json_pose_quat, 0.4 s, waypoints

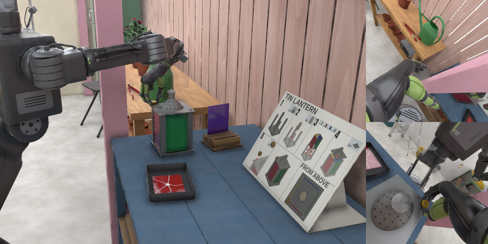R 489 -85 987, 1 -1 -100, -98 17 -1, 17, tips 14 30 124, 24 63 125, 6 62 124, -10 41 59, -21 40 53. L 328 324 1131, 31 -83 -46, -79 -49 37, 96, tips 15 12 123, 21 -106 124, 4 -106 125, -13 -107 122, -28 -104 102. Base. Camera -386 -1243 1427, 62 70 -34, 75 -66 0
{"right": {"position": [0.489, -0.085, 0.987], "rotation": [0.000, 0.642, -0.766, 0.006], "gripper": 0.017, "thumb": [0.014, 0.030, 0.124], "index": [0.024, 0.063, 0.125], "middle": [0.006, 0.062, 0.124], "ring": [-0.010, 0.041, 0.059], "little": [-0.021, 0.040, 0.053]}, "left": {"position": [0.328, 0.324, 1.131], "rotation": [0.379, 0.789, -0.330, 0.353], "gripper": 0.096, "thumb": [0.015, 0.012, 0.123], "index": [0.021, -0.106, 0.124], "middle": [0.004, -0.106, 0.125], "ring": [-0.013, -0.107, 0.122], "little": [-0.028, -0.104, 0.102]}, "base": [0.000, 0.000, 0.000]}

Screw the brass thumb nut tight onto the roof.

{"right": {"position": [0.488, -0.085, 0.988], "rotation": [-0.002, 0.320, -0.947, 0.001], "gripper": 0.002, "thumb": [0.017, 0.047, 0.119], "index": [0.022, 0.056, 0.123], "middle": [0.006, 0.056, 0.122], "ring": [-0.010, 0.041, 0.057], "little": [-0.021, 0.041, 0.051]}, "left": {"position": [0.328, 0.324, 1.132]}}
